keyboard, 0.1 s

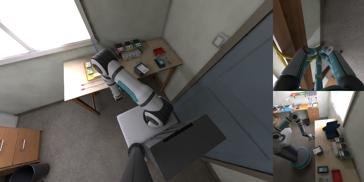R -223 915 485, -27 74 62, -60 38 -71, 4, tips 0 -10 145, 11 -3 146, 6 8 145, -5 8 145, -11 -3 146. Base. Camera 1692, 0 89 46, 100 0 0

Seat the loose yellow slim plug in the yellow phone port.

> a1 r1 s2 k1 z22
